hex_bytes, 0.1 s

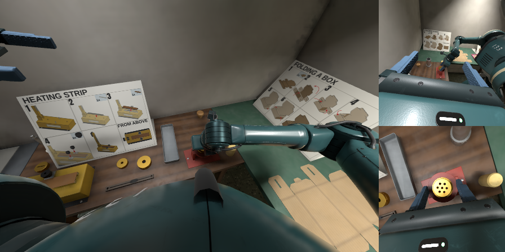R 56 439 289, -7 90 43, 99 1 15, 67. L -288 85 249, 97 16 20, 19 10 -98, 110. Base. Head 6 48. Camera 523, 0 74 67, 100 0 0

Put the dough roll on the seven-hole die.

803867787800800800640800800800800800800000800800800800800
